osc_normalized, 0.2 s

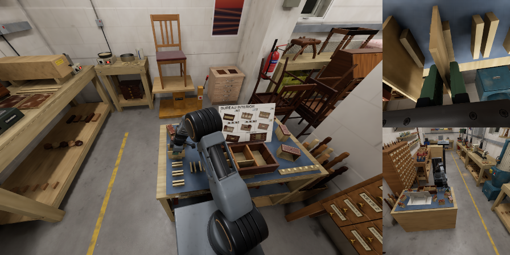R 526 161 849, 1 28 -96, -100 6 0, 15. Base. Head -11 45. Camera 20 151 1562, 70 -14 -70, -19 -98 0

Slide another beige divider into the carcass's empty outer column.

[0.000, 0.000, 0.000, 0.000, 0.000, 0.000, 1.00, 0.000, 0.000, 0.000, 0.000, 0.000]
